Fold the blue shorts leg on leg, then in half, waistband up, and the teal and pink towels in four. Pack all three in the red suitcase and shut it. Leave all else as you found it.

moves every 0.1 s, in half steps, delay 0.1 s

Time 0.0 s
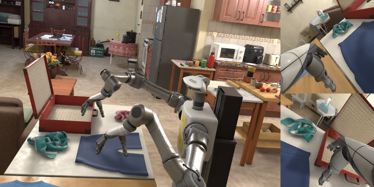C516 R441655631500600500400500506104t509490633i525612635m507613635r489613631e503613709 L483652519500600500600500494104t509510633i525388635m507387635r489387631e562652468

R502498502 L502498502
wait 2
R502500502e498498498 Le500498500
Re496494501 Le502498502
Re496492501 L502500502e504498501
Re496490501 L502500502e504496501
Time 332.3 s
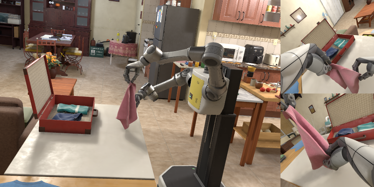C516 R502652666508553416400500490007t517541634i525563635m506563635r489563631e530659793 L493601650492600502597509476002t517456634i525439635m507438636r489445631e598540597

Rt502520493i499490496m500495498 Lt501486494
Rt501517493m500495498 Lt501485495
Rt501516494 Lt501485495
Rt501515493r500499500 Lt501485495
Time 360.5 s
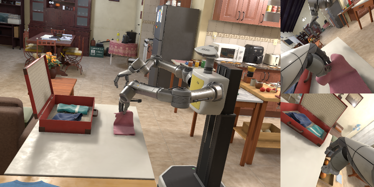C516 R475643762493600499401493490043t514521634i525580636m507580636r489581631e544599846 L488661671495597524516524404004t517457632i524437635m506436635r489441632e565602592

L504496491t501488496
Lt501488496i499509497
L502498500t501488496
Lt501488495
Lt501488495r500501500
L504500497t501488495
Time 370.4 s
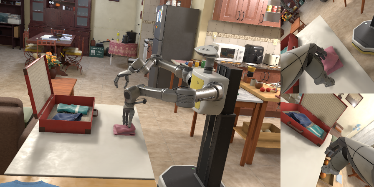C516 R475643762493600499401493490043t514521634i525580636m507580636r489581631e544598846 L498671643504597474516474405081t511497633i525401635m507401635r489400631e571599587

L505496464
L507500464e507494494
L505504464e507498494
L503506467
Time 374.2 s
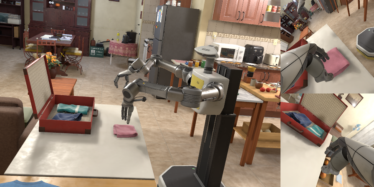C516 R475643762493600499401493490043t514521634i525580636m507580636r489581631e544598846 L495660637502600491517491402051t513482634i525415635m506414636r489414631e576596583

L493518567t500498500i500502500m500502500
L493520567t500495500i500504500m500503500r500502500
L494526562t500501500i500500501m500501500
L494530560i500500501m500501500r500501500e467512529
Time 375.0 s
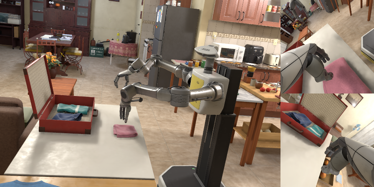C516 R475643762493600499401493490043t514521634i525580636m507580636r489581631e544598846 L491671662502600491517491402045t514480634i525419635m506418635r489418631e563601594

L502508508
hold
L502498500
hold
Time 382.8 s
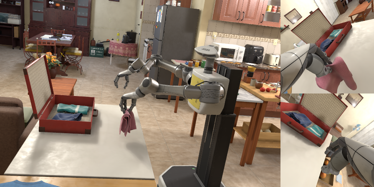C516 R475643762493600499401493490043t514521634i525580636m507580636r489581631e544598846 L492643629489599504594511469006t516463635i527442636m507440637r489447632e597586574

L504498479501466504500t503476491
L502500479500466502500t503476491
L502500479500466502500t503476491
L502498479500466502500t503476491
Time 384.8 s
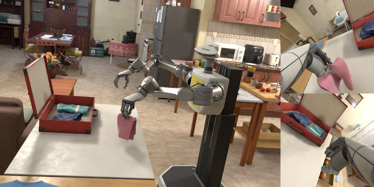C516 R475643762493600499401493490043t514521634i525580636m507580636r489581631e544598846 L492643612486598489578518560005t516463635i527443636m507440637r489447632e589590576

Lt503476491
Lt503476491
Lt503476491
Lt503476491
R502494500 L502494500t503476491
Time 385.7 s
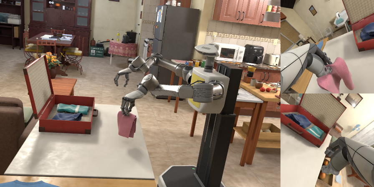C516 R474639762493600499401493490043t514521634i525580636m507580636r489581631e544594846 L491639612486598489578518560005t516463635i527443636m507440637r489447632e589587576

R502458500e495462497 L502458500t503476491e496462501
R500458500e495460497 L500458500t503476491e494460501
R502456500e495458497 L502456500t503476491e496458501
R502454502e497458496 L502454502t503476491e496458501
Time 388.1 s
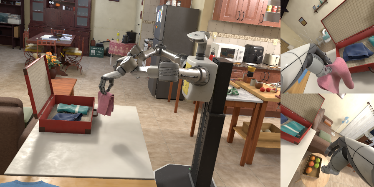C516 R467621800493600501401493513043t514521634i525580636m507580636r489581631e553575864 L450621650484598493590517541005t516463635i526443636m507440637r489448631e543568591

Lt503476491 B544490426
Lt503476491 B542491431
Lt503476491 B538492437
Lt503476491 B532493448
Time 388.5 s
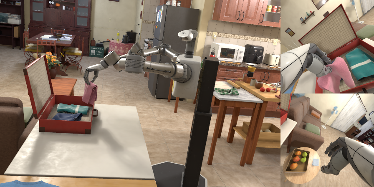C516 R469621837493600502406493533043t514521634i525580636m507580636r489581631e566575881 L420621694483598496596517521005t516463635i526443636m507440636r489449631e498568617

Lt503476491 B524495460
Lt503476491 B516497474
R505494495 Lt503476491 B507499488
Lt503476491
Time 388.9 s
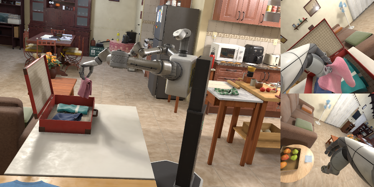C516 R473621855494600503410493543043t514521634i525580636m507580636r489581631e576575890 L409620718483598497598518511005t516463635i526443636m507441636r489449631e475567636

Lt503476491
Lt503476491
Lt503476491
Lt503476491
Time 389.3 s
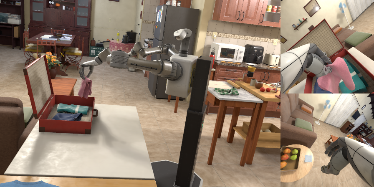C516 R473620855493600503410493543043t514521634i525580636m507580636r489581631e576575890 L410620718482598498598518511005t516463635i526443636m507441636r489449631e474568637

Lt503476491
Lt503476491
Lt503476491
Lt503476491
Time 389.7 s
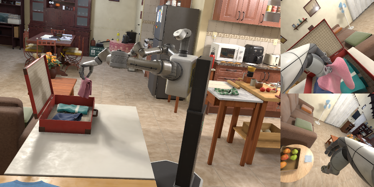C516 R473620855494600503410493543043t514521634i525580636m507580636r489581631e576575890 L410620718482598498598518511005t516463635i526443636m507441636r489449631e474568637

Lt503476491
Lt503476491
Lt503476491
Lt503476491
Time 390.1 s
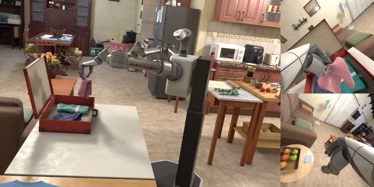C516 R473621855494600503410493543043t514521634i525580636m507580636r489581631e576575890 L410621718483598498598518511005t516463635i526443636m507441636r489449631e474568637

Lt503476491
Lt503476491
Lt503476491
Lt503476491
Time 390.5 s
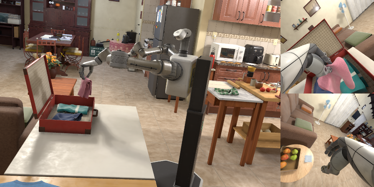C516 R473621855494600503410493543043t514521634i525580636m507580636r489581631e576575890 L410620718482598498598518511005t516463635i526443636m507441636r489449631e474568637

Lt503476491
L502504500t503476491
L502512500t503476491
L504524499t503476491
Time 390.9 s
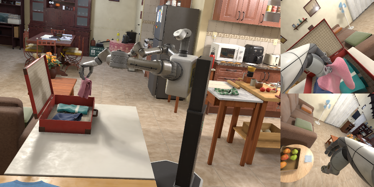C516 R473620855494600503410493543043t514521634i525580636m507580636r489581631e576575890 L410621718482598498598518511005t516463635i526443636m507441636r489449631e474568637

L504534499t503476491
L502540498t503476491
L502542498t503476491
L504540497t503476491
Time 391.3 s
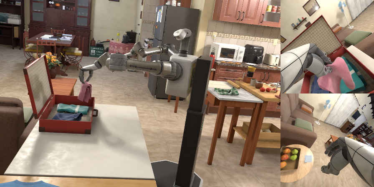C516 R473621855494600503410493543043t514521634i525580636m507580636r489581631e576575890 L410629718483598498598518511005t516463635i526443636m507441636r489449631e473572637

L504540499t503476491
L502540500502500500500t503476491e494518509
L502540500t503476491
L500538498t503476492
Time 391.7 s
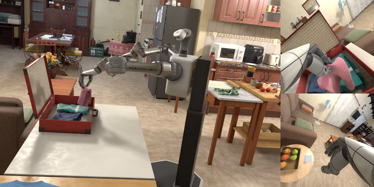C516 R473621855494600503410493543043t514521634i525580636m507580636r489581631e576575890 L410638718483598498598517511005t516463635i526443636m507441636r489449631e473576637

L493536497500500502500t503476492
L483532497t503476491
L475526497499500504500t503476491m499510496
L469522496499500506500t503476491
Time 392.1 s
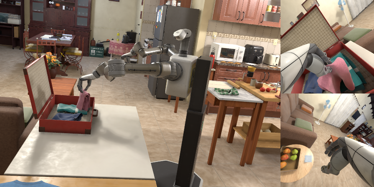C516 R473620855494600503410493543043t514521634i525580636m507580636r489581631e576575890 L407646717482598498598518511005t516462635i526442636m507440637r489449631e472581638

L466518495499500506500t503476491i496515494
L466518495500500508500t503476491m500510495
L466518495500502510500t503476491
L466518495500500512500t503475491e493518514
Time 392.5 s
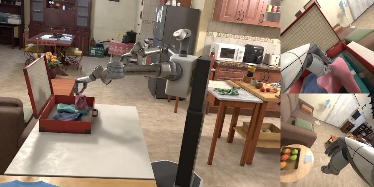C516 R473621855494600503410493543043t514521634i525580636m507580636r489581631e576575890 L399651717477597497597523511005t516462635i527443636m506441637r489449631e470585640

L466518495498500513500t503475491
L469518496498500513500t503475491
L470524494498500513500t503475491
L470524494498500513500t503475491
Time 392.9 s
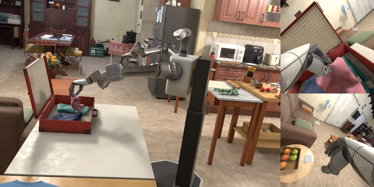C516 R473621855494600503410493543043t514521634i525580636m507580636r489581631e576575890 L391655716469595496594531511005t516462635i527443636m507441637r489448632e469589643

L473528495500502512500t503476491
L477526497500502512500t503476491i495515494
L481524498500500510500t503476491
L485518499500500508500t503476491
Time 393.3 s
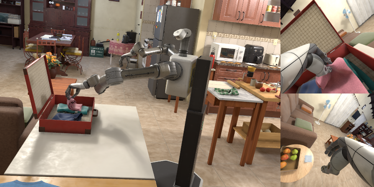C516 R473620855494600503410493543043t514521634i525580636m507580636r489581631e576575890 L385661715462592496592538510005t516462635i527442636m507440637r489448632e469595645

L491514498500500508500t503476491
L496508499t503476491
Lt503476491
Lt503476491
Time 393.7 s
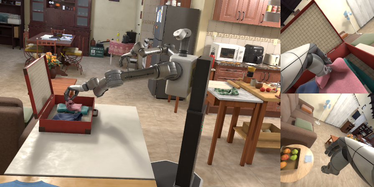C516 R473621855494600503410493543043t514521634i525580636m507580636r489581631e576575890 L382664715458591496590542510005t516462635i527442636m507440637r489448632e469599646

Lt503476491
Lt503476491
L500502498t503476491
L493506497498500502500t503476491
L487512498499500504500t503476491e495512515
L484518499499500506500t503476491e494514520
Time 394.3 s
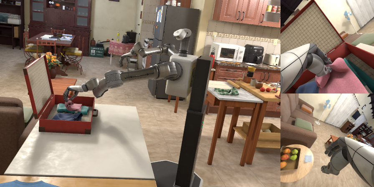C516 R473620855494600503410493543043t514521634i525580636m507580636r489581631e576575890 L381665715457590495590543510005t516462635i527442636m507440637r489448632e469600647

L481522498499500506500t503476491
L481524496499500506500t503476491
L481522496500500508500t503476491
L485518499t503476491
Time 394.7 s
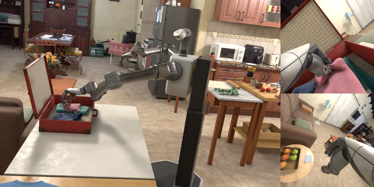C516 R473621855494600503410493543043t514521634i525580636m507580636r489581631e576575890 L376670714454588494588547510005t516462635i527442636m507440637r489448632e468603650

L489514498501500506500t503476491
L492510500t503476491
L496508499t503476491
L500502498498500502500t503476491
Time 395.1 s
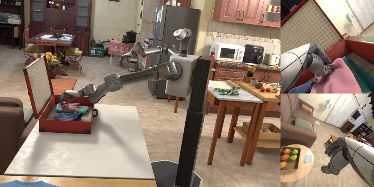C516 R473620855494600503410493543043t514521634i525580636m507580636r489581631e576575890 L374673714451587495587549510004t516462635i527442637m507440637r489448632e468607652

Lt503476491
Lt503476491
Lt503476491
L500498498t502478492i496514494m499510495r500500499
L498498498502500500500t501486496i497507497m499505497r500496500
L496496499502500498500t501495499i498500499m500500498r500492500
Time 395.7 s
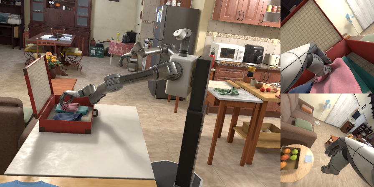C516 R473621855494600503410493543043t514521634i525580636m507580636r489581631e576575890 L374674714451587494586550509004t517462635i527442637m507440637r489448632e468608652

L496496499t500501500i498495499m500496498r500491500
L498496498t500498500i499499499m500500498r500493500
L498496498500500498500t500501499i499497498m500497498r500493500
L498494498t500499499i499499498m500500499r500497500
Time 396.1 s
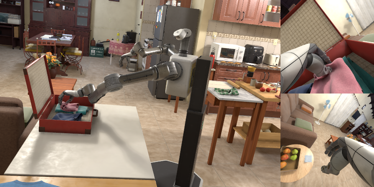C516 R473621855494600503410493543043t514521634i525580636m507580636r489581631e576575890 L373673714452587495587549510010t516463635i525437636m507436636r489438631e468607652

L498496498502500498500t500502499i499495499m500496499r500496500
L498496498t500500499i500498499m500499499r500499500
L498496498500500498500t499504499i500496500m500495500r500496500
L498496498500500498500i501497501r500496500
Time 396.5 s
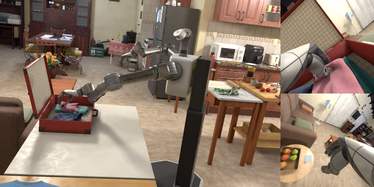C516 R473621855494600503410493543043t514521634i525580636m507580636r489581631e576575890 L372673714453588495588547510015t516465634i524433634m507434634r489434631e467606652

L498494498t499508500i500494501m500494501r500493500
L498494500500500498500t499508500i500494501m500495501r500494500
L500496500t499505500i500496500
L502498500t499503501m500498500r500498500
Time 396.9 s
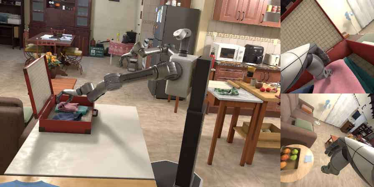C516 R473621855494600503410493543043t514521634i525580636m507580636r489581631e576575890 L371672714455589495589546510028t515471634i525427635m507428635r489427631e467606653

hold
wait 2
L498486498502500500500t500503500i500499500m500498500r500499500
L496474499502500498500e495480503
L496460499501500496500t499504500i500497500m500497500r500497500
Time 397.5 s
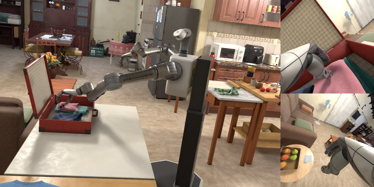C516 R473621855494600503410493543043t514521634i525580636m507580636r489581631e576575890 L371671714455589495589545510032t515474634i525425635m507425635r489425631e467605653

L496450499501500494500t500501500i500498500m500499500r500498500
L500444498501500494500t500502500i500496500m500497500r500496500
L508446498t500501500i500498500m500498500r500498500
L514448499499500496500t500503500i500497500m500496500r500497500
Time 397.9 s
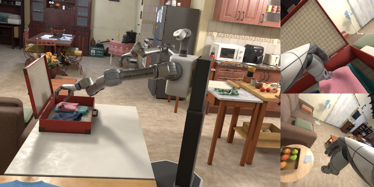C516 R473620855494600503410493543043t514521634i525580636m507580636r489581631e576575890 L370662713459591496590542510038t514477634i525422635m507423635r488422632e466598651

L520450498499500496500t500501500i500499500m500499500r500499500e498464492
L524452499501500496500t500502500i500497500m500497500r500497500e503462487
L528454498i500499500m500499500r500499500
L532456497499498496500t500502500i500498500m500498500r500498500
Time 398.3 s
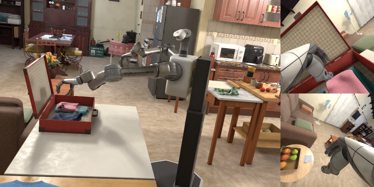C516 R473621855494600503410493543043t514521634i525580636m507580636r489581631e576575890 L373652713461592496591539510043t514479634i525420635m507419635r488419632e467590647

L536460499t500502500
L535466499500500498500
L531474500
L524482499
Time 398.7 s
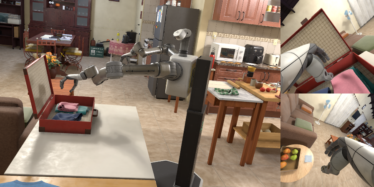C516 R473621855494600503410493543043t514521634i525580636m507580636r489581631e576575890 L380643713462593496592538511047t513481634i525418635m507418635r488417632e469585643

L518488500
L510492498
hold
hold
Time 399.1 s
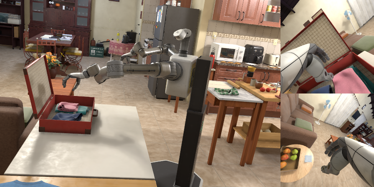C516 R473621855494600503410493543043t514521634i525580636m507580636r489581631e576575890 L384641713463593496592538510047t513481634i525418635m507417635r488417632e470583641

hold
L496482501501500504500t500501500i500498500m500499500r500498500
L490466502500500508500e497486505
L485448499498500511500t500502500i500498500m500498500r500498500
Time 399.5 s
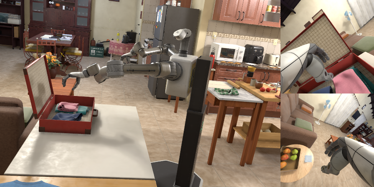C516 R473621855494600503410493543043t514521634i525580636m507580636r489581631e576575890 L383638713461592496591539511048t513481634i525417635m507417635r488416632e470583641

L480438500498500513500
L475434499499500515500t500503500i500498500m500497500r500498500
L473436499499500515500t500501500i500499500m500499500r500499500
L471436498499500516500t500503500i500497500m500497500r500497500e495484513
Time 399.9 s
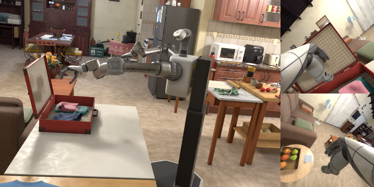C516 R473620855494600503410493543043t514521634i525580636m507580636r489581631e576575890 L378626713453588495587548510053t513484634i525415635m507414635r488414632e470579642

L469438500499500516500t500501500i500499500m500499500r500499500
L469438498497500517500t500503500i500497500m500497500r500497500
L467440499497500517500t500501500i500499500m500499500r500499500
L465440497499500516500t500502500i500498500m500498500r500498500
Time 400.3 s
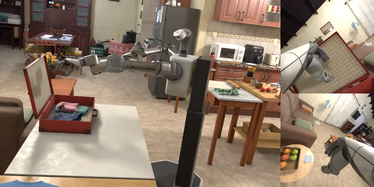C516 R473621855494600503410493543043t514521634i525580636m507580636r489581631e576575890 L370612713443582493581558509057t513486634i525412635m507412635r488412632e469576644

L465442497499500516500
L463442497497500517500t500502500i500498500m500498500r500498500e492490520
L461444498497500517500
L457444499499500516500t500502500i500498500m500498500r500498500
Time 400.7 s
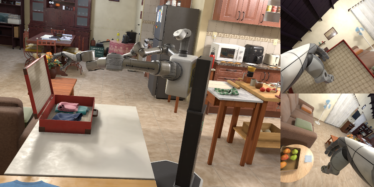C516 R473620855494600503410493543043t514521634i525580636m507580636r489581631e576575890 L361600713434574492574567508061t512487634i525411635m507410635r488410632e468574646

L456450497499500515500
L460456496499500515500
L467464497498500513500t500501500
L474472495500500510500
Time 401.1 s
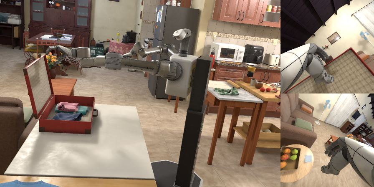C516 R473621855494600503410493543043t514521634i525580636m507580636r489581631e576575890 L351590712427567491567574508064t512489634i525409635m507409635r488409632e466573651

L483480497
L491490498501502504500
L500494498
hold
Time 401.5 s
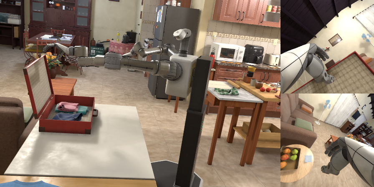C516 R473621855494600503410493543043t514521634i525580636m507580636r489581631e576575890 L347586712424565492564576507064t512489634i525409635m507409635r488409632e465574654

hold
L495498497e495498513
L485498497
L479498498
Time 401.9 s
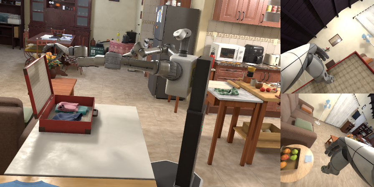C516 R473620855494600503410493543043t514521634i525580636m507580636r489581631e576575890 L346586711424564492564576507064t512489634i525409635m507409635r488409632e465574654

L473500497
L471498496
L470498494
L473500495
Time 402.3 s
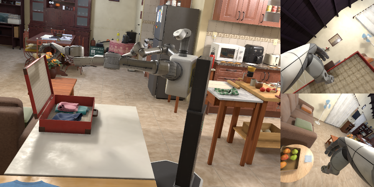C516 R473621855494600503410493543043t514521634i525580636m507580636r489581631e576575890 L340587711424565492564576507064t512489634i525409635m507409635r488409632e463575658

L474504495t500499500i500502500m500502500r500502500
L481514496t500497500m500501500
L489522496t500493500i500504500m500502500r500504500
L496522499t500498500m500503500r500502500
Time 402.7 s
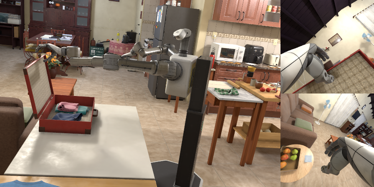C516 R473621855494600503410493543043t514521634i525580636m507580636r489581631e576575890 L335588710424565492564576507062t512489634i525411635m507410635r488410632e462578663

L500518498t501497500i500503500m500505500r500503500e497512513
L504514499t500498500m500501500r500503500e498508509
L504510499t500492499i500504500m500501499r500504500e498508509
L504508499t500499500i500503500m500503500r500502500
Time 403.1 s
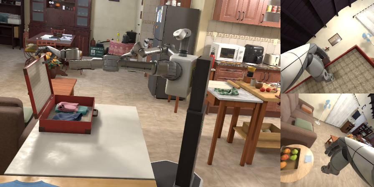C516 R473620855494600503410493543043t514521634i525580636m507580636r489581631e576575890 L334593710424564492564576507054t513484634i525414635m507413635r488414632e461580664

L502504500t500499500i500501500m500501500r500502500
L502502500t500495500i500504500m500502500r500505500
Lt501489498i499507499m500503499
Lt501487498i499508499m500504499
